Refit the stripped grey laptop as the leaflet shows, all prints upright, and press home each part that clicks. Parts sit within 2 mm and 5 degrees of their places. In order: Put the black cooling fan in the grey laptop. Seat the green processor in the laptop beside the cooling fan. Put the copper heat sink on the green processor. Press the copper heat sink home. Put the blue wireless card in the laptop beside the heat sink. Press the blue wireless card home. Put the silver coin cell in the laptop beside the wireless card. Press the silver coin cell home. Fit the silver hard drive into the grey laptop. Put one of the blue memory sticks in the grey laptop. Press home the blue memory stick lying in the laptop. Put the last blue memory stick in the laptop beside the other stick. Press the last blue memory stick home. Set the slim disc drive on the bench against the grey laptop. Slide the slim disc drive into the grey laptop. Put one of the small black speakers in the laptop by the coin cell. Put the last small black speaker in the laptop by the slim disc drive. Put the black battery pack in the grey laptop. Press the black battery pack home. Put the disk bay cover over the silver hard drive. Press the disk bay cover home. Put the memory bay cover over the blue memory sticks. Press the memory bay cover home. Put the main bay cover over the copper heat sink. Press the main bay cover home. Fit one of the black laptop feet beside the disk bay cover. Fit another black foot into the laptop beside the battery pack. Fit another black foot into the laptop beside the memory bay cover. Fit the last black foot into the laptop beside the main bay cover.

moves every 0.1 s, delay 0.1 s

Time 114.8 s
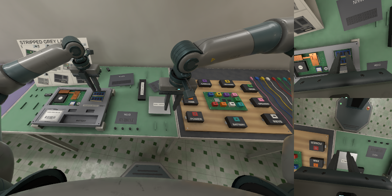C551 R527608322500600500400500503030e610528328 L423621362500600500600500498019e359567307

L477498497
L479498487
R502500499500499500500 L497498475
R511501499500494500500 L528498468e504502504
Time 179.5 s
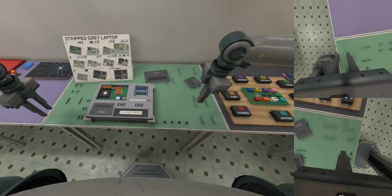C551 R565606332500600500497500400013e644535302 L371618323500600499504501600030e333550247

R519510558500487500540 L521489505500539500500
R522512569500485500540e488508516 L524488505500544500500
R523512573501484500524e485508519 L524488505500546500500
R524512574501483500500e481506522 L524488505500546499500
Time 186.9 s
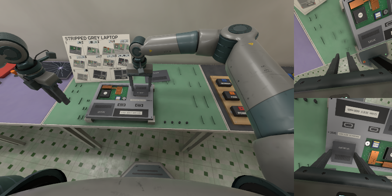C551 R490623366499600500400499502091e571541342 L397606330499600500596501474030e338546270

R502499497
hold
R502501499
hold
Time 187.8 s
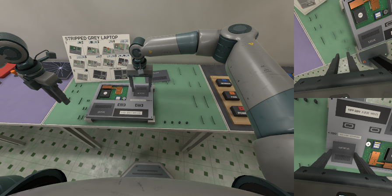C551 R490623365500600501400500502091e571541342 L397606330499600500596501474030e338546270

hold
hold
R501497499
R501493499
R501492499
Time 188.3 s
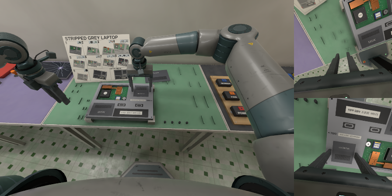C551 R490623365500600500400500502098e571541342 L397606330499600500596501474030e338546270

hold
hold
R501498499
hold
hold
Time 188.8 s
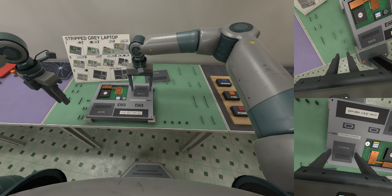C551 R490622365500600500400500502098e571540342 L397606330499600500596501474030e338546270

R500500499500501500460
R500501499500501500460
R500501499500501500460
R501501499500501501473
R501504499
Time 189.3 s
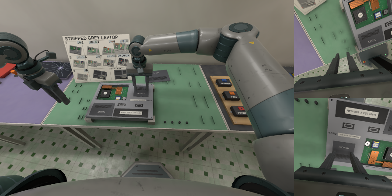C551 R490622365501600500400501503058e571540342 L397606330499600500596501474030e338546270

R502509499500500500500
R501512499
R501512499
R501514499
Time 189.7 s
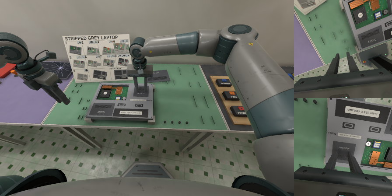C551 R490624365500600500400500504040e571542342 L397606330499600500596501474030e338546270

R501516499
R501516499
R501515499
R501510499
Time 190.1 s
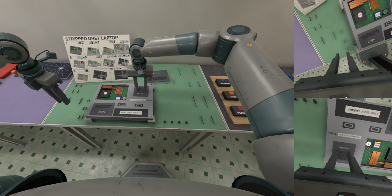C551 R490624366500600501400500504040e571542343 L397606331499600500596501474030e338546271

R501505499
R501499499
R500493499
R500486499
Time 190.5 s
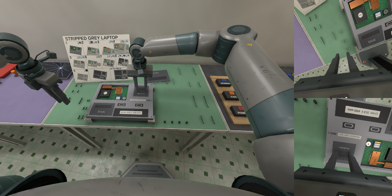C551 R490624366500600500400500504040e571542343 L397606330499600500596501474030e338546271

R500480499
R501483498 L501498498500500500500
hold
hold
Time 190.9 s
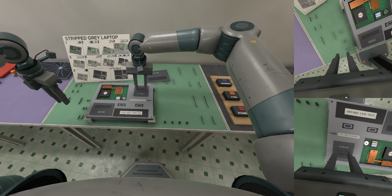C551 R490619365500600500400500504040e571539342 L397606330499600500596501474030e338546270

hold
hold
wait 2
R502500499
hold
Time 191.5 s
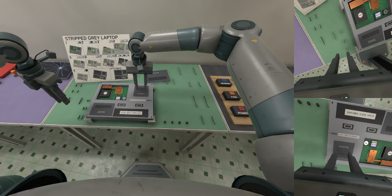C551 R490619365501600500400501504040e571539342 L397606330499600499596500474030e338546270

hold
R509499507500499501460 L510500507500503500470
R518498515 L521502516500507500500
R532498528500498500500 L537503530500513500500e520494550
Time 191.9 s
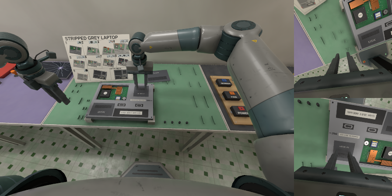C551 R491619366500600500400500503038e572539342 L398606330499600499596500473021e338546271

R543499538500498500500 L550505540500518500500e529491563
R550499545500497500500 L558506547500521500500e537491571
R554498548500497500500 L561506550500522500500e544496573
R554497548501496500500 L562505551501522500500e547498569
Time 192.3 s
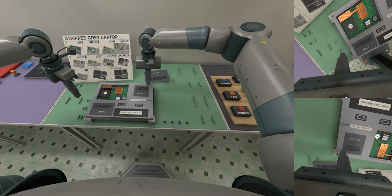C551 R503618377500600500400500501000e580540341 L412607343499600499590500456000e346542290

R554497547501496500500 L563507551501523499500e551500565
R555498547501496500500 L562507551501523499500
R554498548501496500500 L562507551501523499500
R553499547501496500500 L562506552501522500500
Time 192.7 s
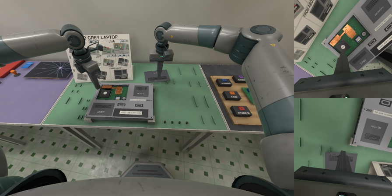C551 R521618394500600500400500496000e586541339 L432610360499600498575499434000e363542312

R550500544 L563506552501522500500
R544500538501497499500 L562507552501522500500
R537501532 L562507551501522499500e570504540
R526503523501498499500 L562507551502523499500
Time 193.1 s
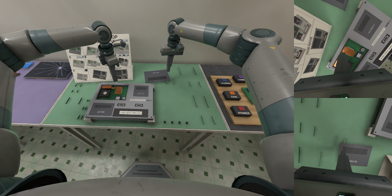C551 R538618409499600500400499492000e587544339 L453613378499600498556499417000e384544330

R518504515 L561506551502523499500
R510505507 L560507550502523500500
R504504503 L557507548501523500500
L549507542501520500500
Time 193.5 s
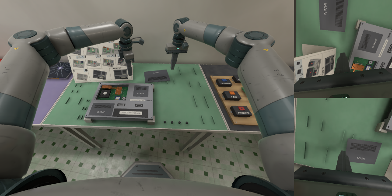C551 R545619416500600500400500490000e584545340 L474615395500600498532498405000e409545341

R500500499500500500500 L540507535501517500500
L528507525502511500500
L519507517
L509506510
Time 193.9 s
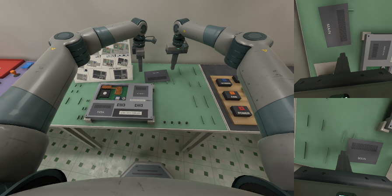C551 R545620416500600500400500491000e584546340 L489618408499600498511498401000e432548345

L503505504
L500503501
hold
hold
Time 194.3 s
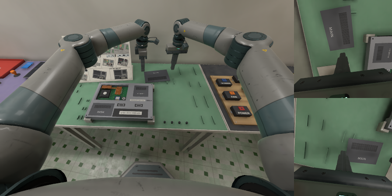C551 R545620416500600500400500490000e584546340 L491620411499600499509499400000e437550345

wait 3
R498499498 L498499498
hold
L498499498
hold
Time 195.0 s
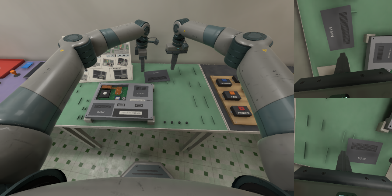C551 R545620416500600500400500490000e584546340 L491621411499600499509499400000e436550345

hold
hold
R498508499 L497510499500499499500
R497519500 L496521500e501512499
R496530500 L495533500501499499500
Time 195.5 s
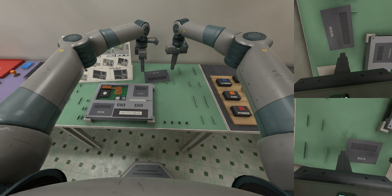C551 R545621416500600500400500491000e584546340 L491621411499600499510499400000e436550345

R497533500 L496536501
R499529499 L497532500
R500521499 L499524499
R500512498 L500513498
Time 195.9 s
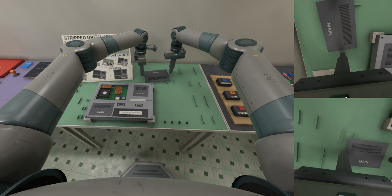C551 R544630417500600500400500491000e582552340 L490632411500600500511500401000e435556345

hold
hold
L499499499
hold
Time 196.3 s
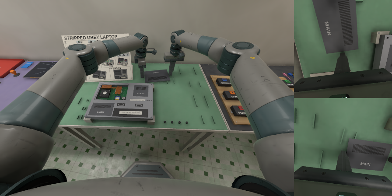C551 R544634417500600500400500490000e581554340 L490636411500600500510500401000e435558345

hold
R497499498 L502499499
R495499498 L505499499
R493499498 L507499500
R494499498 L507499500
R495498498
